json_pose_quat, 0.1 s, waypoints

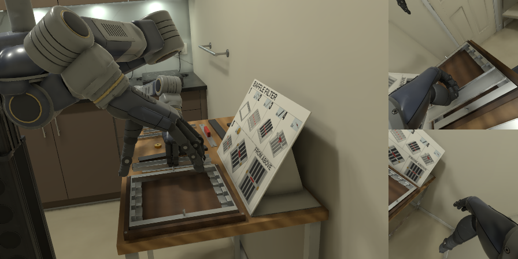R 330 -473 1136, 0 0 -100, 100 0 0, 96, tips 15 -12 123, 21 106 124, 4 106 125, -13 107 122, -28 104 102. L 379 -48 940, 0 1 -100, 1 100 1, 0, tips 15 -42 124, 24 -54 125, 7 -54 124, -11 -43 56, -22 -42 51. Base. Camera 317 -968 1370, 14 93 -34, 98 -17 -7
{"right": {"position": [0.330, -0.473, 1.136], "rotation": [0.001, -0.707, -0.707, 0.001], "gripper": 0.096, "thumb": [0.015, -0.012, 0.123], "index": [0.021, 0.106, 0.124], "middle": [0.004, 0.106, 0.125], "ring": [-0.013, 0.107, 0.122], "little": [-0.028, 0.104, 0.102]}, "left": {"position": [0.379, -0.048, 0.940], "rotation": [0.002, -0.006, -1.000, -0.003], "gripper": 0.000, "thumb": [0.015, -0.042, 0.124], "index": [0.024, -0.054, 0.125], "middle": [0.007, -0.054, 0.124], "ring": [-0.011, -0.043, 0.056], "little": [-0.022, -0.042, 0.051]}, "base": [0.000, 0.000, 0.000]}

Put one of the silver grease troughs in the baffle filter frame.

{"right": {"rotation": [0.000, -0.707, -0.707, 0.001]}, "left": {"position": [0.381, -0.056, 0.932], "rotation": [0.000, 0.003, -1.000, 0.000], "thumb": [0.016, -0.056, 0.118], "index": [0.022, -0.048, 0.123], "middle": [0.006, -0.048, 0.121], "ring": [-0.011, -0.044, 0.055], "little": [-0.021, -0.042, 0.051]}}
